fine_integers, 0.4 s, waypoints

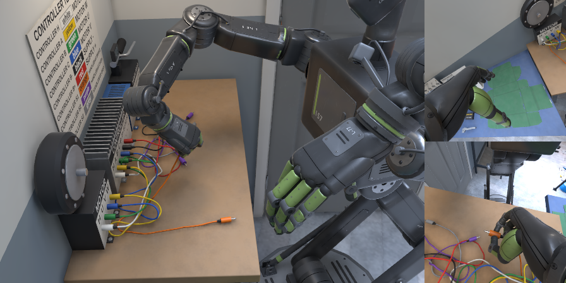R 431 -143 983, 6 -47 -88, -88 39 -26, 1, tips 18 35 106, 19 57 108, 6 45 63, -10 42 56, -22 42 51. L 330 335 1232, 0 0 -100, -100 0 0, 96, tips 15 12 123, 21 -106 124, 4 -106 125, -13 -107 122, -28 -104 102. Base. Camera 548 653 1634, -19 -76 -63, -97 26 -2
43146,-14281,98335,15004,-24428,6490,132,1812,3506,10645,1884,5738,10773,628,4538,6257,-1008,4220,5611,-2183,4170,5126,32967,33487,123161,22198,-22183,21,9600,1503,1201,12308,2111,-10568,12423,400,-10622,12530,-1255,-10689,12155,-2815,-10438,10222,0,0,0

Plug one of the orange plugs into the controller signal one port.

46164,-19546,98969,21943,-20839,8413,0,2018,5655,9230,2241,3862,9498,631,4540,6249,-1054,4167,5654,-2117,4090,5182,32976,33453,123171,22203,-22189,31,9600,1500,1195,12310,2112,-10563,12425,400,-10617,12531,-1257,-10692,12153,-2816,-10435,10223,8,1,1
